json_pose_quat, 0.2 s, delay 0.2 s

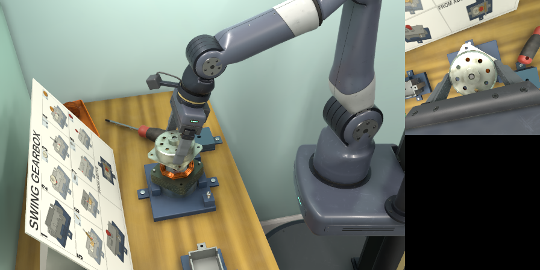R 491 125 143, 33 7 -94, 23 -97 0, 89. Base. Camera 417 885 791, 1 -77 -63, -100 0 -1
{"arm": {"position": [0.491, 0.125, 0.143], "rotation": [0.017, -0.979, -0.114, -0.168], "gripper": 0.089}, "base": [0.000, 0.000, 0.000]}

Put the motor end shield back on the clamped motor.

{"arm": {"position": [0.491, 0.125, 0.132], "gripper": 0.080}}
